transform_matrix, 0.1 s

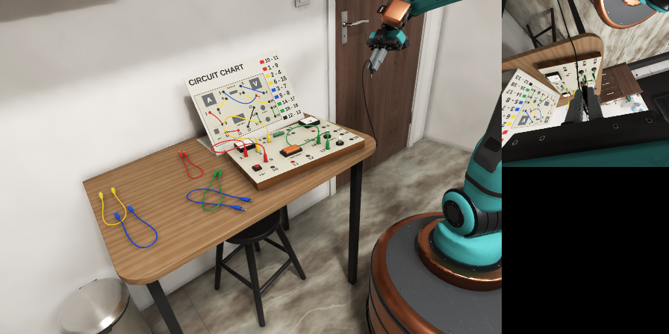R 467 116 977, -36 61 -71, -90 -42 9, 10. Base. Camera -513 671 1298, 85 -8 -52, -18 -97 -15
matrix: 0.241 -0.903 -0.357 0.467 -0.670 -0.421 0.611 0.116 -0.702 0.091 -0.706 0.977; gripper: 0.010
base: 0.000 0.000 0.000

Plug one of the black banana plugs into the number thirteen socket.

matrix: 0.395 -0.774 -0.495 0.478 -0.544 -0.631 0.553 0.182 -0.740 0.051 -0.670 0.950; gripper: 0.000
